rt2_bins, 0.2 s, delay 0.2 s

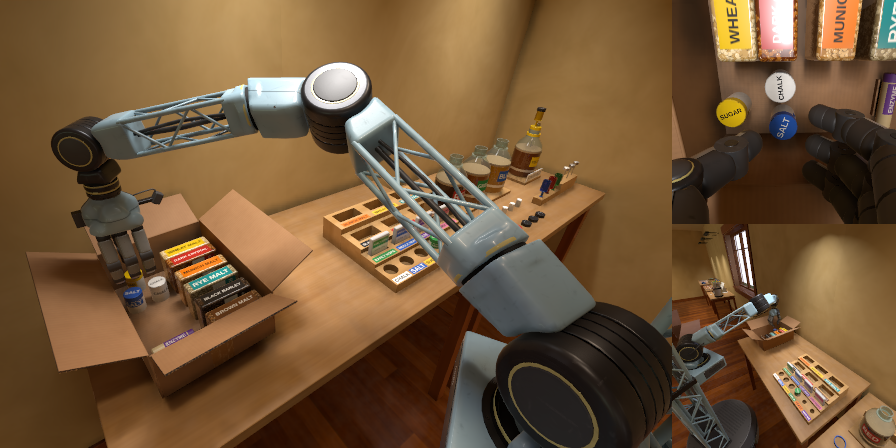R 881 -55 140, -2 0 -100, -88 47 2, 40, tips 0 -33 176, 30 31 178, 0 31 178, -30 30 178. Base. Camera 231 338 667, 32 -78 -54, -91 -40 5

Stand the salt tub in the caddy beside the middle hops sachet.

0 128 128 124 129 128 130 188 128 128 128 128 128 128 128 128 128 128 128 128 128 128 128
